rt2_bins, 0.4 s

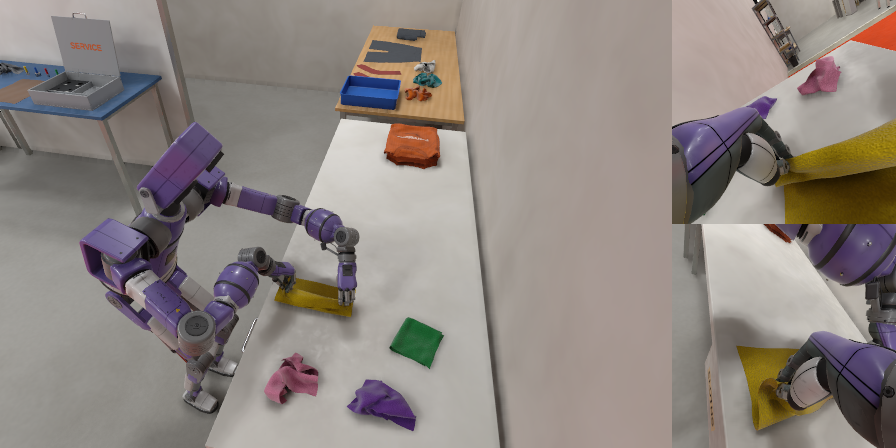R 426 87 859, 3 -7 -100, 58 81 -4, 0, tips 14 45 122, 22 54 126, 4 53 125, -13 47 122. L 646 103 857, 5 -16 -99, -39 91 -17, 0, tips 13 -48 121, 22 -54 126, 3 -54 126, -12 -47 122. Base. Camera 897 -719 1956, -24 71 -66, 94 34 2

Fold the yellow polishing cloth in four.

0 126 140 111 127 127 128 255 128 128 128 128 128 128 128 128 128 128 128 128 127 137 112 128 128 128 255 128 128 128 128 128 128 128 128 128 128 128 128 128 128 128
